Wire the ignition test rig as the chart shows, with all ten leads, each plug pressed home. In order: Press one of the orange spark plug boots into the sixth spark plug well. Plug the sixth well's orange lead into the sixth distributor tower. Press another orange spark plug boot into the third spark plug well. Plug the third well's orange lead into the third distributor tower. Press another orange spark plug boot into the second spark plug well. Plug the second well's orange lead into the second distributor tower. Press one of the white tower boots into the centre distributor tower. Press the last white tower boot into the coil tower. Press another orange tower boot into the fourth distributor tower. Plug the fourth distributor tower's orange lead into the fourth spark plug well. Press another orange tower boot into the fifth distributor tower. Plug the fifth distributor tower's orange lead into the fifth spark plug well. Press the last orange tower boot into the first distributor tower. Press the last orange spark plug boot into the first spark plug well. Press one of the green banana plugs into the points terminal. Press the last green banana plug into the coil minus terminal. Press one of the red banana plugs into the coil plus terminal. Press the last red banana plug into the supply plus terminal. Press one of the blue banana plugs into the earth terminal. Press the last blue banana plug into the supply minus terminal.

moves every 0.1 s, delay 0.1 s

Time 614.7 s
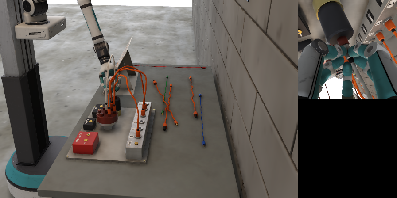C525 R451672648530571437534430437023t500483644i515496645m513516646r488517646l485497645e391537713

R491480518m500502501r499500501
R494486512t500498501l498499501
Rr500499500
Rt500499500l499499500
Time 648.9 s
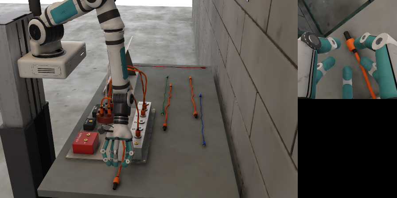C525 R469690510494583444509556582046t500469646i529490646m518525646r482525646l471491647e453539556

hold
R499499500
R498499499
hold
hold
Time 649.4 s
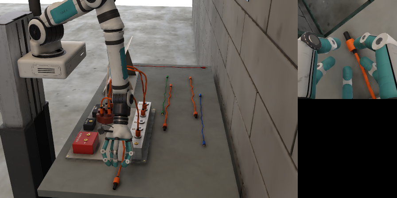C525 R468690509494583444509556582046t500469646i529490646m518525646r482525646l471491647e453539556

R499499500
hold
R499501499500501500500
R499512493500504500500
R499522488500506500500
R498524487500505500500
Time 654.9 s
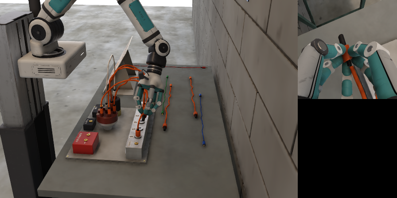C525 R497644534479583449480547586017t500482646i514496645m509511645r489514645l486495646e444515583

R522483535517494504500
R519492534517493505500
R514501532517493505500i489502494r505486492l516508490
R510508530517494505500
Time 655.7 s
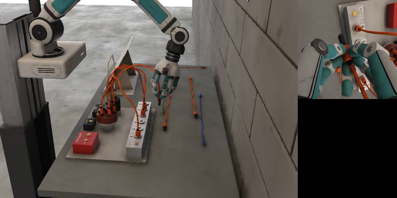C525 R510642563470595489460498592017t500482646i514496645m510511645r489513645l486496646e449520585

R495526511518499505500
R493527508518500504500
R492527506518500504500
R491527506519501503500
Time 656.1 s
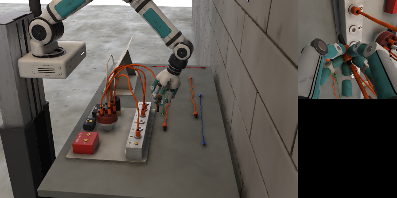C525 R508655570462591516459468585018t500482646i514495645m510511645r489513645l486496646e458532578

R490525507519502502500
R489524508519502501500
R488522510518502500500
R487520512518502500500
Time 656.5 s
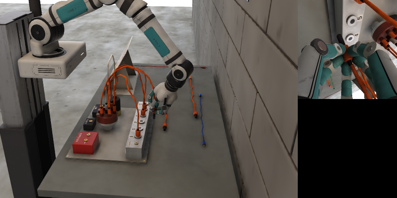C525 R505664574459583539462446575018t500482646i514495645m510511645r488513645l487496646e462540572

R485516515519502500500t499509495m494494496r507487492l515508489
R484514517518502500500
R481511522514500501500
R480509527510498502500
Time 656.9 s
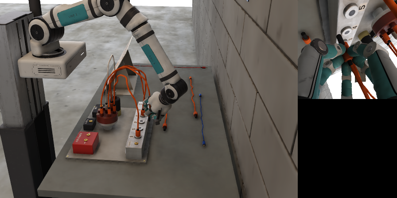C525 R499672581461569560464428559018t500482646i514495645m511512645r489513645l487496646e464549567

R481507526506497503500
R485506521503497504500
R491503512
hold
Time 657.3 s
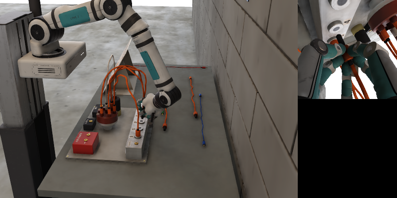C525 R491675592455560566465420550019t500481646i514495645m511512646r489513645l487496646e466552570

hold
hold
Rt499509496m492492495l516507490
hold
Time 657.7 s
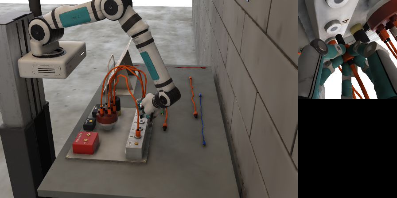C525 R491675592455560566466420550019t500482645i514495646m511513646r489513645l486496646e466552570

hold
hold
Rt499508496i488504493m492491494l517507489
hold
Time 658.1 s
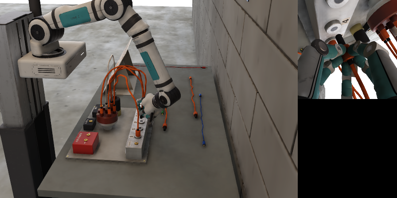C525 R491675592455560566466420550019t500482646i515495646m511513646r489513645l485495647e466552570

R499499500499500499500
R498501500493499495500
R496503501489499492500
R497503501491500494500t499507496i488505493m491491493r507487492l516508489
R498503500
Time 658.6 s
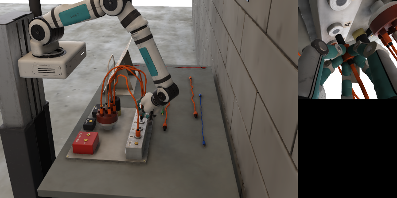C525 R490677592459570559460429557019t500482646i515495646m511513646r489513645l485495647e465546572

R500504500
R500504500
R499503500
R498502500
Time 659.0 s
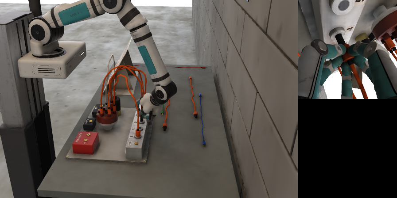C525 R490679592460571558459430558019t500482645i515495646m511513646r489513645l485495647e465547573

R498504499t499507497r508487492
R499506499t499506497
R499507499t499506497
R499506500t499506497i488505492m491490493l517508488
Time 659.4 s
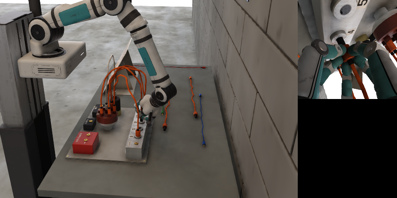C525 R490681592460571558459430558018t500483645i515495646m511513646r489513645l485496646e466549572

R498507500t499506497r507488492
R498507501t499506497r508487492
R498507500t499505497r507488492l517507489
R498508500t499505498i488505493
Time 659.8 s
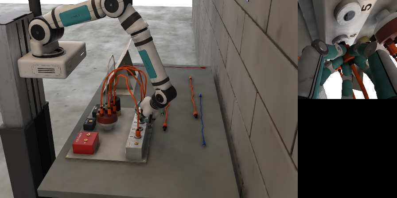C525 R490683593460571558459430558019t500483645i515496646m511514646r489514645l485496646e467550572

R498510500t499504498
R498510501t499504499
R498507501t499504499
Rt499504498
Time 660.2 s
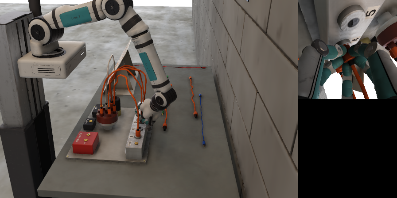C525 R490685592460571558459429558019t500484645i515496646m512515646r489515645l485497646e467552572

Rt499503498l518506488
hold
R498504501t499502499i491503495m493491495r506490495l514505492
R498501500t500501500i497501499m497497499r502496499l505502498
R499499499t500500501i501500500m500501500r499500500l499500500
R499499499t500499500
R499498499m500501499r500501499l499500499
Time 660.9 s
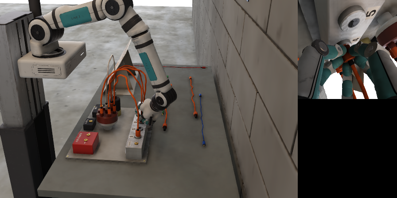C525 R490685592460571558459429558021t500483645i516496646m512516647r488516646l484497647e467552572

R501495497t500499499i501500499m501501499r500501499
R503491493t500497500i503499500m502502500r498502500l498499500
R506487489t500492500i508497500m504505500r496506500l492497500
R508483487t500490501i510495501m504506501r495507501l489495500
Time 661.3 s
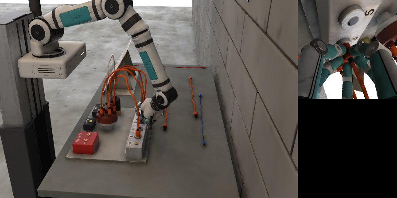C525 R491683591460571557459430558024t500482645i517496645m513517646r488517645l483497646e467551571

R510480484t500492501
R510479484i505497501l495497501
R507486489t500498501r500501501
hold
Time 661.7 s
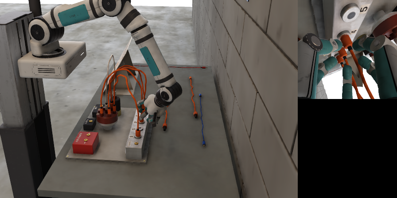C525 R496676585460571557459430558041t500472646i526492646m517522647r483523646l473492646e465548569

hold
hold
R501489497498503500500t500502500i498501500m499499500r501498500l502500500
R503479495495506501500t500505500i495501500m497496500r503495500l505501500
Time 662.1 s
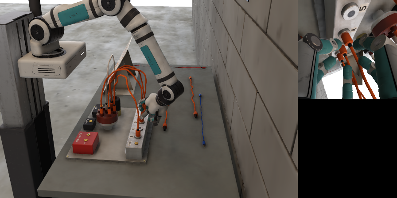C525 R496674584460571557460430559041t500471647i527491647m517523647r483524647l473491647e464548569

R503478495492510503500t500501500i499500500m499499500r501499500l502500500
R503483498490513505500t500504498i494502497m496495497r504495497l507502497
R503485499490515506500t500502500i499501500m499499500r501498500l502501500
R502486499490515507500t500503499i497501499m498497499r502497499l504501499
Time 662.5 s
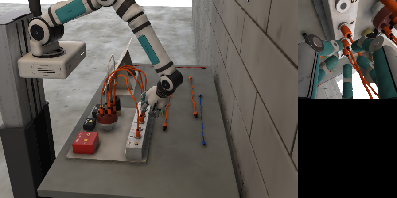C525 R499665582466577554477438575031t500476646i522493645m514519645r486519646l478493646e460538571

R502486499490515507500t500505498i493502497m495494497r504493497l507503497
R502486500491515506500t500509495i486504493m492488493r508488493l513505493
R502485500491516505500t500499501i501500501m501501501r500501501l499500501
R502485500491516505500t500499501i500500501m500500501r500500501l500500501
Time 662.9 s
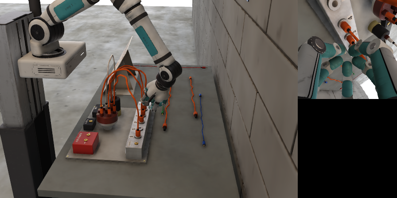C525 R500659581471582550501448585015t500482643i514495642m509511642r491511642l486496642e456531573

R502486500491516505500t500495504i509497505m505508505r495508505l491497505
R502486500491516505500t500497502
R503485500492516505500m503504502r497504502l495498502
R502485500492517504500
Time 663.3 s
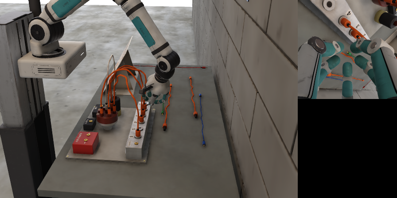C525 R502653581476586545526461588030t500477647i522493647m513518647r487518647l478493647e451524575

R502486500493517504500
R502486500493517504500
R502486500493517503500
R503485500493518503500
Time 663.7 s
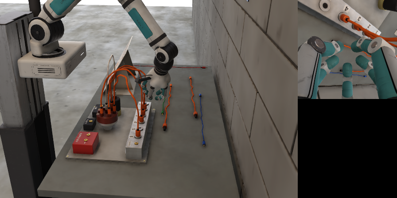C525 R503649581482589541548471583031t500476647i522493647m514519647r486519647l478493647e448520577

R502485500494518503500
R502485500494518503500
R502486500495518502500
R502486500495518502500
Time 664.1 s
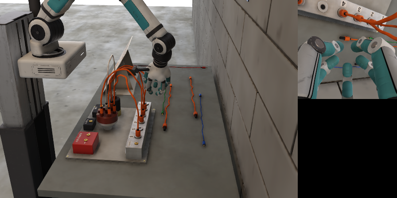C525 R505643582488592537570481569031t500476647i522493647m514519647r486519647l478493647e443515580

R502486500495518502500
R502485500495518502500
R502485500496518501500
R502486500497519501500
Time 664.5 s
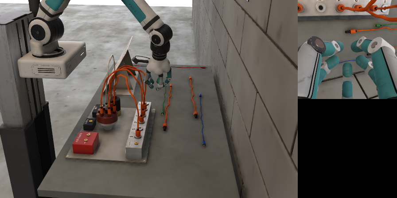C525 R507636582497595532588488546031t500476647i522493647m514519647r486519647l478493647e436509583

R502486499497519501500
R502486499497519500500
R502485500498519500500
R502485501498519500500
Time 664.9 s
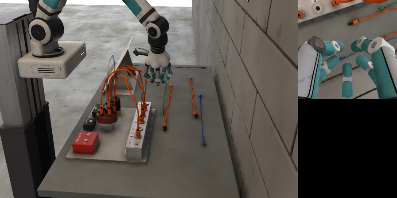C525 R508631581504596528597490522031t500476647i522493647m514519647r486519647l478493647e431506585

R502486500498519500500
R502486500499519500500
R502485499500519499500
R501486499500518499500
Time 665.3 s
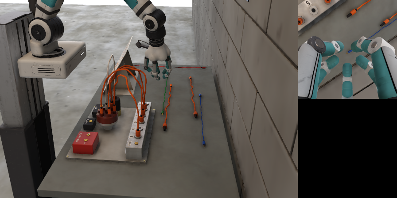C525 R510624582512596524599490491031t500476647i522493647m514519647r486519647l478493647e424502588

R502486500500519499500
R502485500500519498500
R502484500501518498500
R502484499501516498500
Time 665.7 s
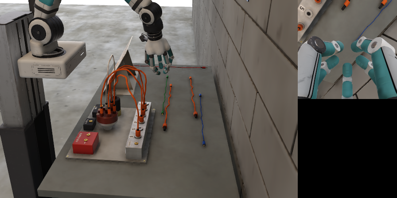C525 R511618582520596519592488463031t500476647i522493647m514519647r486519647l478493647e418499590

R502489499501510498500
hold
hold
hold
hold
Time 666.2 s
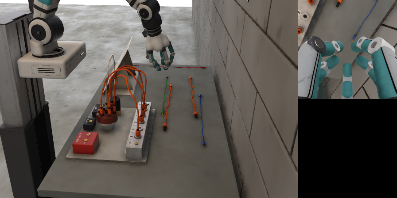C525 R512616581524595518588487455031t500476647i522493647m514519647r486519647l478493647e416498591

hold
R497499499
hold
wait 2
B500501500
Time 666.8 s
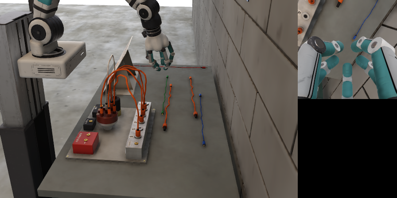C525 R512616581524595518588487455031t500476647i522493647m514519647r486519647l478493647e416498590

B500505500
B500512500
B500518500
B500524500
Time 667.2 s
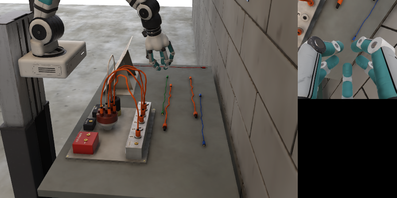C525 R512616585524595519588487455031t500476647i522493647m514519647r486519647l478493647e416498595

B500529500
B500535500
B500540500
B500544500
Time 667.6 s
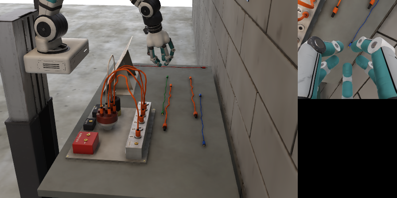C525 R513616598524595518588487455031t500476647i522493647m514519647r486519647l478493647e417498605

B500549500
B500553500
B500557500
B499560500
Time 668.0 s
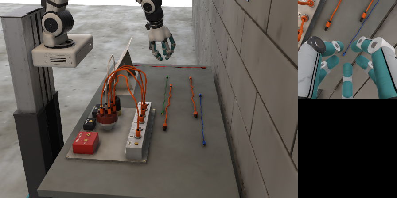C525 R515616619524595518588487455031t500476647i522493647m514519647r486519647l478493647e419498626

B499563500
B500565500
B500566500
B500568500
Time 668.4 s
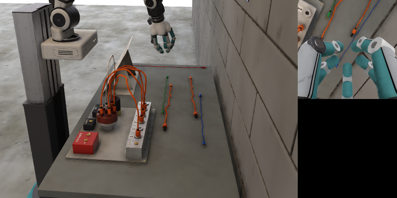C525 R518616651524595518588487455031t500476647i522493647m514519647r486519647l478493647e422498660

B500568500
B500568500
B499568500
B499567500
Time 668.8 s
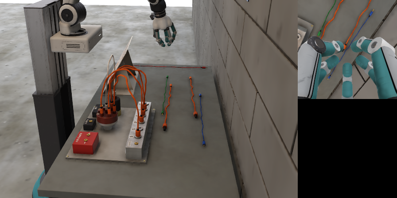C525 R521616680523595518588487455031t500476647i522493647m514519647r486519647l478493647e424498689

B500565500
B500563500
B500561500
B500557500
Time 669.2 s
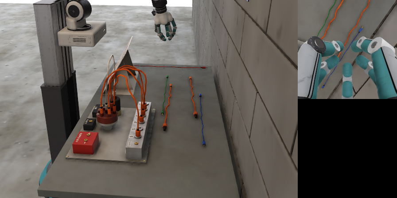C525 R523616704523595518588487455031t500476647i522493647m514519647r486519647l478493647e426498710

B500553500
R498499498500500500500 B500549500
B500545500
B500541500
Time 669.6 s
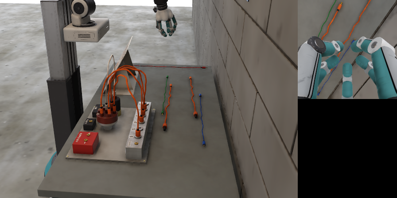C525 R524615727523596518588487455031t500476647i522493647m514519647r486519647l478493647e428498733

B500536500
B500530500
R499499498 B500524500
B500518500
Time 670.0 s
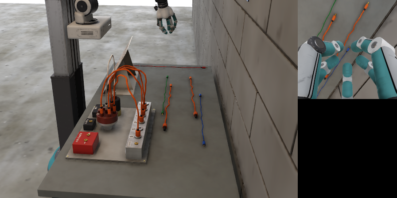C525 R526616742523596518588487455031t500476647i522493647m514519647r486519647l478493647e429498749

B500512500
B500506500
hold
hold
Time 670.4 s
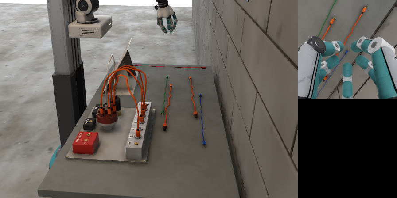C525 R526615746523596518588487455031t500476647i522493647m514519647r486519647l478493647e430498755

hold
hold
hold
hold
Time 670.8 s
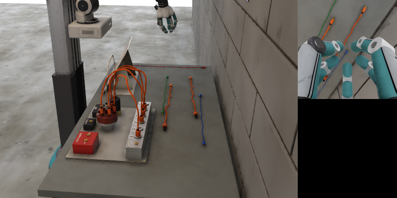C525 R526615746523596518588487455031t500476647i522493647m514519647r486519647l478493647e430498755

hold
R500513499501506502500
R501527499501513504500
R503534499501516505500
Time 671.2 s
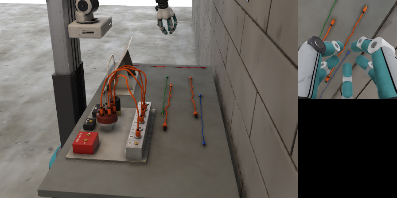C525 R526619746522596517586489450031t500476647i522493647m514519647r486519647l478493647e431499755

R503534500502516505500
R502535500502516506500
R502535499502517506500
R502534499502517505500
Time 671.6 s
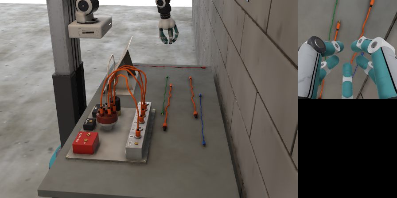C525 R528637745517597515569499428031t500476647i522493647m514519647r486519647l478493647e446505752

R502534499501516505500
R502534499501516505500
R502534499502517505500
R502535499502517505500
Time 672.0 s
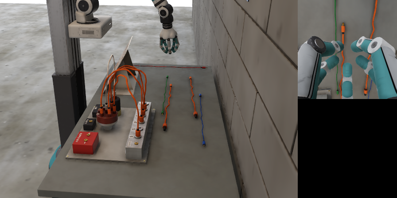C525 R529650745513598513552505415031t500476647i522493647m514519647r486519647l478493647e454511751

R503534499502516505500
R502534499501516505500
R502534499501517505500
R502535499502517505500
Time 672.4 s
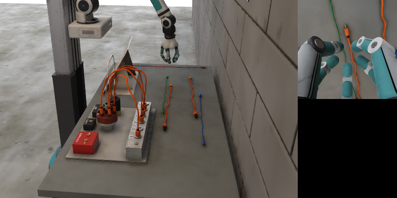C525 R531668745507599513525511404031t500476647i522493647m514519647r486519647l478493647e467523749

R502535499502516506500
R502534499502516506500
R502534500501516505500
R500534499501512503500
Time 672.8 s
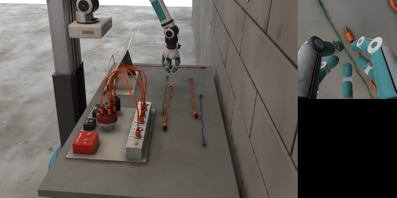C525 R532683745502599514500514401031t500476647i522493647m514519647r486519647l478493647e476536747

R499531499501507502500
R499519499
hold
hold
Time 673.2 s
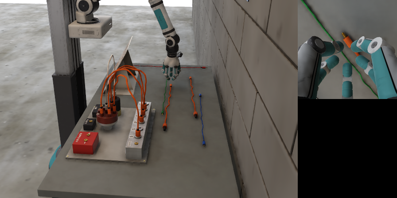C525 R532692745500599515494515401031t500476647i522493647m514519647r486519647l478493647e480543746

hold
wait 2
R500499500
hold
hold
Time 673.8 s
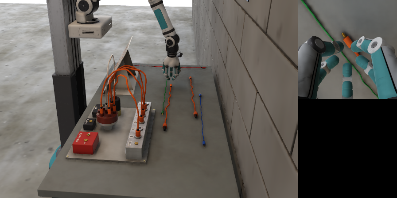C525 R533692745501599515494515401031t500476647i522493647m514519647r486519647l478493647e480543746

hold
R499513501500502499500
R499527502500503499500
R499529502
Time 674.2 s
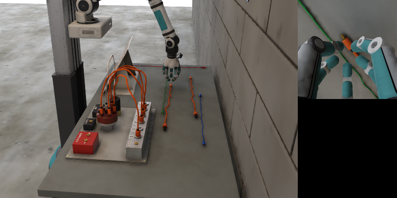C525 R532696745501599515492515401031t500476647i522493647m514519647r486519647l478493647e481544746

R500522502
R500515501
R498510500
R499506500
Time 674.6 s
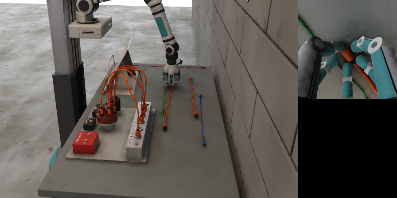C525 R533706746502599515491515402031t500476647i522493647m514519647r486519647l478493647e485553746

R499504500
hold
Ri498501500m499499500r501499500l502501500
R499502500i495502500m497496501r503497501l505502500
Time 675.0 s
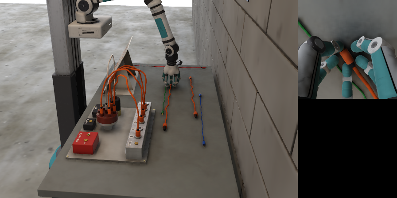C525 R533706746502599515491515402030t500476647i522493647m514518646r486518646l478493647e485554746

R499502501503500500500i495502500l505502500
R498502499510500500500i494502499m497496500r503497500l506502499
R497502496516500499500i494502500m501500500r500501500l506502500
R497503495519500498500i495502500l505501500
